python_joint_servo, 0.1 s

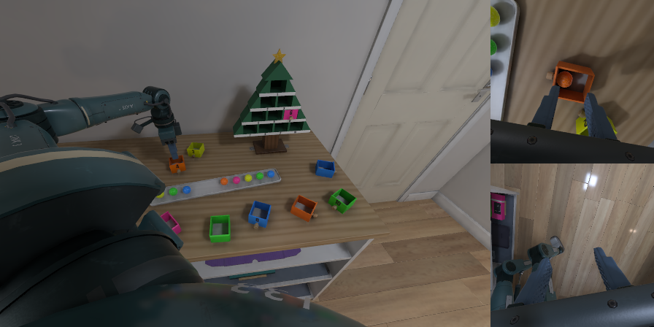R joints 19 125 -42 134 104 -56 36, 248 -420 118, -1 0 -100, -26 -97 1, 60. L joints 86 95 -95 84 -89 81 -39, 327 616 74, 0 0 -100, 47 88 0, 36. Torso joints 405. Base. Head 41 41. Camera 93 55 491, 57 50 -65, 66 -75 0
right.servo_j([0.338, 2.175, -0.726, 2.336, 1.818, -0.980, 0.631])
right.gripper.move(0.060)
left.servo_j([1.501, 1.667, -1.661, 1.475, -1.548, 1.411, -0.686])
left.gripper.move(0.036)
torso.move(0.405)
base.move(0.000, 0.000, 0.000)
head.move(0.716, 0.714)

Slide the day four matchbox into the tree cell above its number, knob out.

left.servo_j([1.501, 1.664, -1.660, 1.470, -1.547, 1.411, -0.688])
left.gripper.move(0.045)
